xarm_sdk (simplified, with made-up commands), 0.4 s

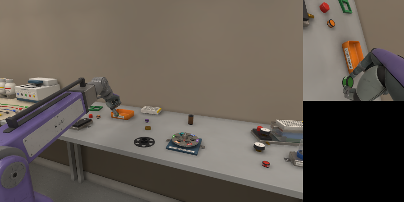R 714 86 78, 20 -34 -92, 86 52 0, 6, tips 15 26 122, 16 61 122, 7 33 70, -8 29 64, -17 31 56. Base. Camera -132 -501 431, 88 38 -27, 40 -92 0
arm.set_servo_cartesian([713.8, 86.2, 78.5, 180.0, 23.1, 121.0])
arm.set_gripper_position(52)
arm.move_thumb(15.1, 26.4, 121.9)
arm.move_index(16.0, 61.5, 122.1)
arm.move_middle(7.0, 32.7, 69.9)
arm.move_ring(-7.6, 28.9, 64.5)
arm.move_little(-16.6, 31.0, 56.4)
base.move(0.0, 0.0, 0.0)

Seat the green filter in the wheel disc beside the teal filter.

arm.set_servo_cartesian([697.9, -20.1, 78.9, 180.2, 23.3, 115.3])
arm.set_gripper_position(0)
arm.move_thumb(16.1, 37.6, 118.9)
arm.move_index(17.4, 52.7, 119.5)
arm.move_middle(7.0, 32.8, 69.8)
arm.move_ring(-8.0, 28.3, 63.7)
arm.move_little(-16.5, 31.0, 57.8)
base.move(0.0, 0.1, 0.0)
